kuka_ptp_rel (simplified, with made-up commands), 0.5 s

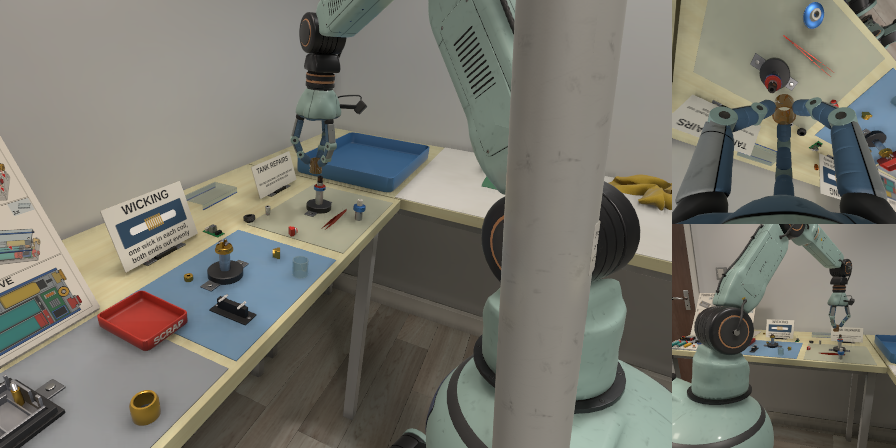R joints 18 22 84 4 64 -130, 499 -163 131, 0 1 -100, -35 94 1, 23, tips 0 -20 146, 17 10 146, -16 9 146. Torso joints 164. Base. Camera -125 475 407, 59 -68 -44, -73 -68 6

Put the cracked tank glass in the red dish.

PTP_REL {A1 -11.95, A2 -7.86, A3 10.32, A4 -2.44, A5 -3.06, A6 12.74}
GRIP(8.2)
